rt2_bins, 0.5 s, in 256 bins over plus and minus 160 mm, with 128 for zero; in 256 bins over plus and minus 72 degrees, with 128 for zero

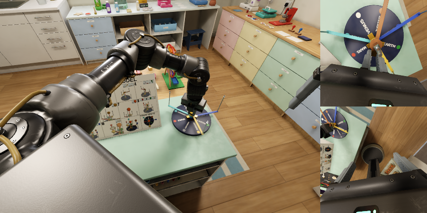R 441 -120 471, 0 0 -100, 0 -100 0, 110. L 606 196 94, 17 1 -99, 9 -100 0, 15. Base. Head 36 48. Camera 114 46 683, 54 39 -74, 59 -81 0

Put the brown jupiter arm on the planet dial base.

0 128 128 128 128 128 128 0 128 128 115 128 128 128 239 128 128 128 128 128
